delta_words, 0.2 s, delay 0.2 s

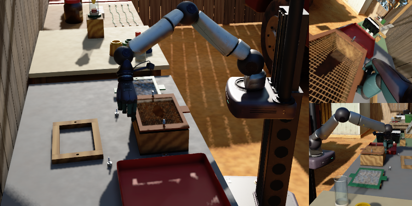R -88 781 1491, 1 100 -2, 15 -2 -99, 13, tips 15 27 122, 16 65 124, 7 46 78, -10 40 59, -21 39 53. Base. Camera 870, 0 44 90, 100 0 0

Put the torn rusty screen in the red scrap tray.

R left 1 up 48 tipaway 0 close 13t503532488i505468486m499504508r500500501l500500500
